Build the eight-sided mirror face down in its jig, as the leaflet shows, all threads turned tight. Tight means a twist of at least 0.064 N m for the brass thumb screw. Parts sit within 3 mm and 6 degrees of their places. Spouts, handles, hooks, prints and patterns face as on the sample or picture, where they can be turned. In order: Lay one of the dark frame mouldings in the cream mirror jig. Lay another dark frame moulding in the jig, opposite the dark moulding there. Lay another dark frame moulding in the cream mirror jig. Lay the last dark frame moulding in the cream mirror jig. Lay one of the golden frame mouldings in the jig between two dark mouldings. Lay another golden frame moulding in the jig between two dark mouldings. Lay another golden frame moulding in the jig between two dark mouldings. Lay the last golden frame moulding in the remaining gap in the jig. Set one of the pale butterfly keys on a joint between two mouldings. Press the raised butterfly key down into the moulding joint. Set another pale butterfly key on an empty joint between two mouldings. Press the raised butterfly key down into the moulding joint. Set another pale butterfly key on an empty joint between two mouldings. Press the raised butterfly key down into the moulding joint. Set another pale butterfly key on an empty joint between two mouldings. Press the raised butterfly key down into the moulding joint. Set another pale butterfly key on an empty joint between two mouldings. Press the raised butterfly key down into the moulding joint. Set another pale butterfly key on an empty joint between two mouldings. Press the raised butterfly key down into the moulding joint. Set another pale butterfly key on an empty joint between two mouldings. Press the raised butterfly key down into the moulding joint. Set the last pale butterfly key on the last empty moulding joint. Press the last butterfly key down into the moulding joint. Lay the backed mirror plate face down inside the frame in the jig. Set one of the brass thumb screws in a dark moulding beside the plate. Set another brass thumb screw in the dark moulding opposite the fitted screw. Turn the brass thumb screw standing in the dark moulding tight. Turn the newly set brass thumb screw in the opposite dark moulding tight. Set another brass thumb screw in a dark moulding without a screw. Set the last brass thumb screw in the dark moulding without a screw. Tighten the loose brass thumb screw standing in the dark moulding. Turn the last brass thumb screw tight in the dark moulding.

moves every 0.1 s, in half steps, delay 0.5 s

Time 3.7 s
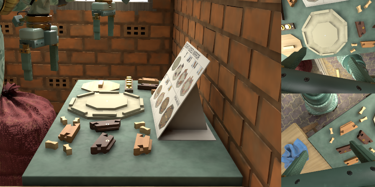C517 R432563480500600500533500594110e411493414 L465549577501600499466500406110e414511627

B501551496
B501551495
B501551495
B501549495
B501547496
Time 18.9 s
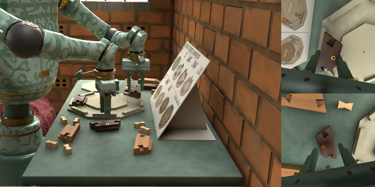C517 R470609520500600500468500595054e424537466 L495604583501600499400500497041e465559649

R480498470500508500500 L497498464500508498500 B502503518
R479500466498508500500 L496500462500508500500 B502504520
R476500465498508500500 L495500458498508500500 B502505521
R476498465500508500500 L497500455498508500500 B502505522
R475498465500510500500 L495498456500510500500 B502505523
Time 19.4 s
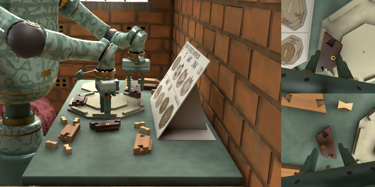C517 R470609520500600500469500595054e426536464 L495604583500600500400500498041e464560649

R476500463500510500500 L494498454500510500500e507508457 B501504524
R474500461500510500500 L494498452500510500500 B501504524
R474498463500510500500 L494500454500510500500 B502505523
R476498465500508500500 L497498455500508498500 B502505522
R479500466500508500500 L498500459500508498500 B502504521
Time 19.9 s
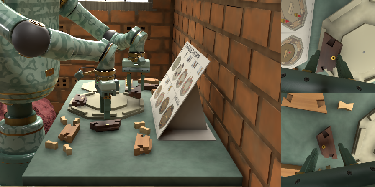C517 R470609520500600500468500595054e430535462 L495604583500600499400500497041e463561648

R479500468500508500500 L496498462500508500500 B502504520
R480500470500506500500 L495498464500508500500 B501504518
R483500475500506502500 L498498469498506500500 B501503516
R484498479500506500500 L497498474498504500500 B501503514
R487498483500504500500 L496498478500504500500 B501502511
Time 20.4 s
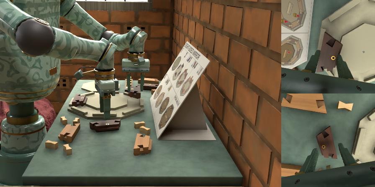C517 R470609520500600500468500595054e434534460 L495604583501600499400501497041e460562647

R491500488 L498500484 B501502508
R494500491500502500500 L498498490500502500500 B501501505
L499498496 B500501503
hold
hold
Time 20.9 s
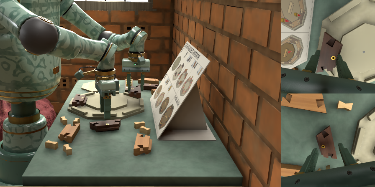C517 R470609520500600500468500595054e435533459 L495604584500600499400500497041e459562646

hold
hold
R502498500500500500506 L500504492
R503498497 L500508484
R503498497498500500500 L499510480
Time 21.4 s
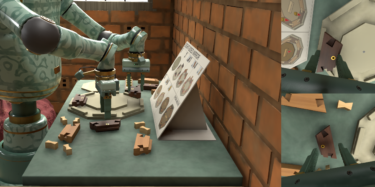C517 R470609521500600500468500595054e436533459 L495604584500600499400500497041e458562646

R503498497 L499508482500502500500
L499504490
hold
L500498500
hold
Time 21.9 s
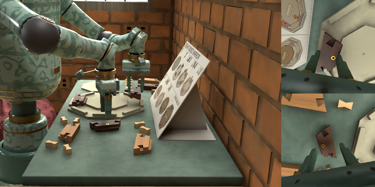C517 R471609520500600500468500595060e436533459 L495605581500600499400500497041e458563644

hold
hold
hold
L500496502
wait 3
R500516498 L496512499
R501532498500502500500 L491524498
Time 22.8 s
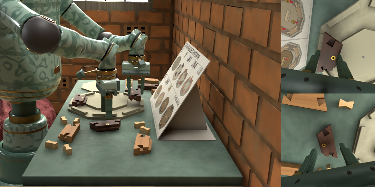C517 R471609520500600499468501595060e437532459 L495606580500600499400500498041e458563642

R500536500 L494528500
R500532500 L498524500
R498524500 L500520502500498498500
R500516500 L500516500
L500510500
R498502500
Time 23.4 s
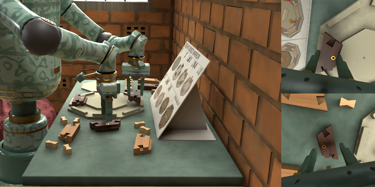C517 R471613520500600499469501595060e436535460 L494609580500600499400500498041e457564642

hold
hold
R500498500500500500460 L500502500500500500518
R500498500500500500460 L500500500
R502500500500500500460
